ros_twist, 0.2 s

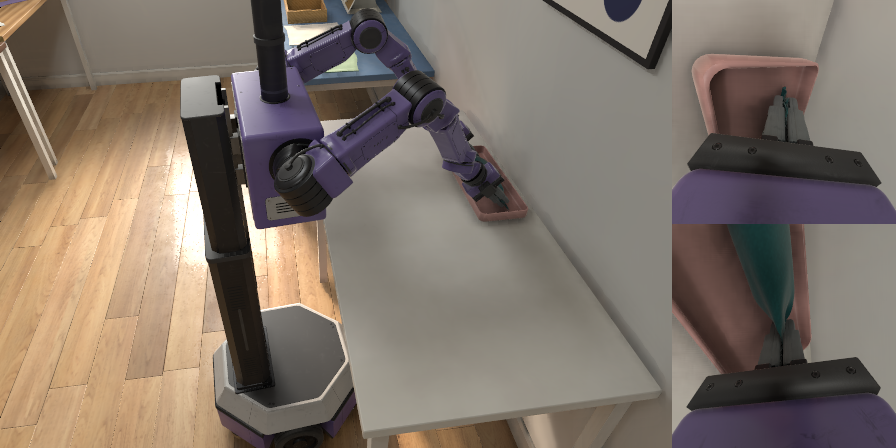R 655 -61 31, 70 -7 -71, 70 -7 71, 7. L 678 175 30, 70 -7 -71, 71 -7 70, 7. Base. Camera -50 -1057 893, 17 75 -64, 97 -23 -1

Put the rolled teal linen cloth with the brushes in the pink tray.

right_twist: {linear: {x: 0.001, y: 0.000, z: -0.002}, angular: {x: 0.00, y: 0.00, z: 0.00}}
right_gripper: {position: 0.020}
left_twist: {linear: {x: 0.001, y: 0.000, z: -0.002}, angular: {x: 0.00, y: 0.00, z: 0.00}}
left_gripper: {position: 0.020}
cmd_vel: {linear: {x: 0.000, y: 0.000}, angular: {z: 0.00}}
